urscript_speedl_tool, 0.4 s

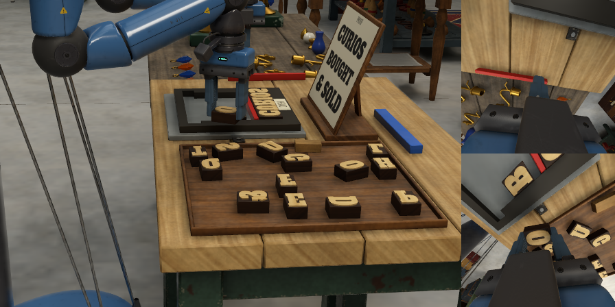R 1 461 1415, 0 100 -1, 94 0 -33, 49. L 41 454 1859, 0 100 0, -99 0 -11, 0. Base. Camera 536, 1 36 93, 100 -2 0

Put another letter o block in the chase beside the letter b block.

speedl(in_tool([0.265, -0.060, 0.008, 0.00, 0.00, -0.88]), a=5) # right
rq_move(149) # right
speedl(in_tool([0.000, 0.000, 0.000, 0.00, 0.00, 0.00]), a=5) # left
rq_move(255) # left
set_base([0.000, 0.000, 0.000])
